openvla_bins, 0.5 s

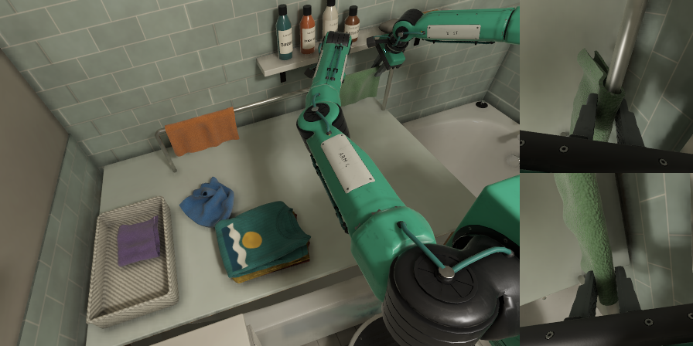R 431 -380 1100, -9 32 94, -27 -92 29, 22. L 247 -323 1087, 9 28 96, -35 -89 29, 22. Base. Camera 820, -13 -66 -74

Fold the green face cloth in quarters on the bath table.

128 126 123 128 128 128 46 128 127 123 128 128 128 46 128 128 128
